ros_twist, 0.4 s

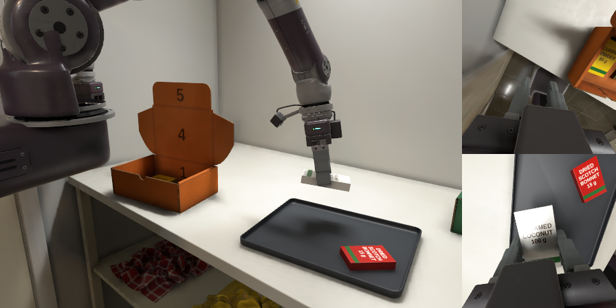R 497 -418 117, -2 -19 -98, -96 -26 7, 57. L 404 245 181, -1 0 -100, 16 -99 0, 31. Base. Camera -203 -615 362, 82 51 -27, 53 -85 -1

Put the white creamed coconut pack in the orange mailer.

right_twist: {linear: {x: -0.033, y: 0.230, z: 0.032}, angular: {x: 0.23, y: 0.18, z: 1.28}}
right_gripper: {position: 0.055}
left_twist: {linear: {x: 0.000, y: 0.000, z: 0.000}, angular: {x: 0.00, y: 0.00, z: 0.00}}
left_gripper: {position: 0.031}
cmd_vel: {linear: {x: 0.000, y: 0.000}, angular: {z: 0.000}}
